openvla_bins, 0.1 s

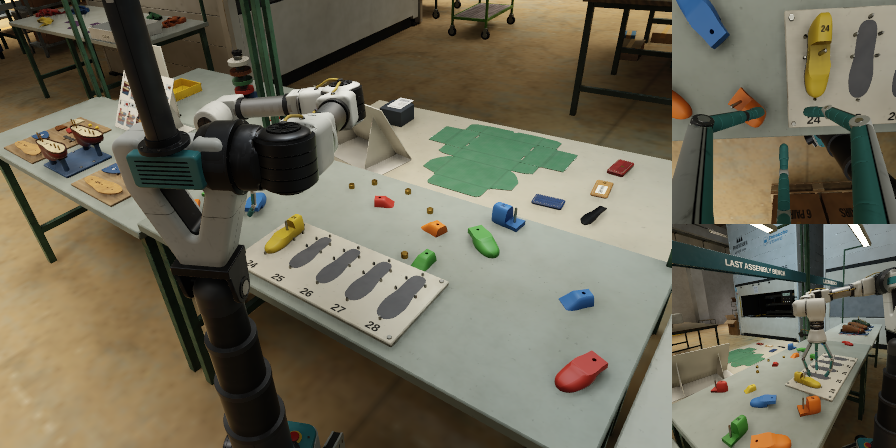R -292 -33 1533, 10 82 57, 30 52 -80, 69, tips 0 -41 200, 35 20 200, -35 20 199. Base. Camera 954, -10 -82 -57

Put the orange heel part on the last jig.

128 128 128 128 128 128 100 128 128 128 128 128 128 128 128 128 129 121 138
